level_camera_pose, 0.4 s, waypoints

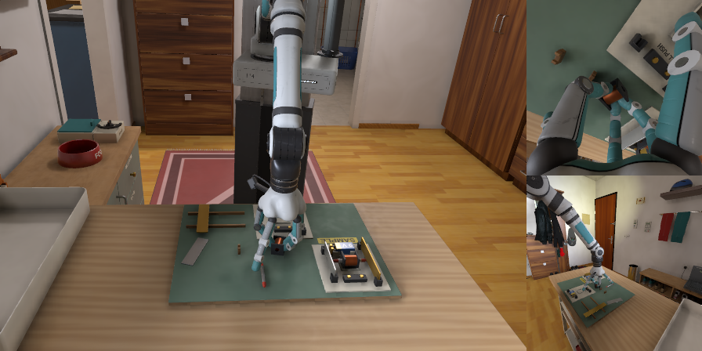R 62 584 789, 0 100 0, 98 0 -18, 16, tips 0 -17 145, 106 -35 134, 7 14 144, -7 14 144, -106 -34 135. Base. Camera 618, 2 46 89, 100 -4 0
R515646447500600500598500482016t500500500i500500500m500500500r500500500l500500500 B500500500

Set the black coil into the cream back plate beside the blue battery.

R515645447500600500598500481002t500520487i491503507m497484492r503485492l509503507 B499501500
